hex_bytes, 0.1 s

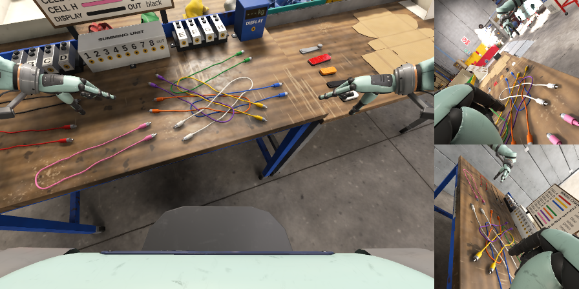R 319 388 321, -29 95 9, -91 -30 28, 60, tips 13 -10 103, 13 87 104, 5 37 63. L -321 387 322, 28 96 9, -91 29 -28, 60, tips 13 11 103, 13 -87 104, 5 -37 63. Base. Head 0 57. Camera 531, 0 89 46, 100 0 0

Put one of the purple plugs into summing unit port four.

8008008008008008004088008008008008008008008008008008008008008008004108008008008008008008008008008F584D8AC800800
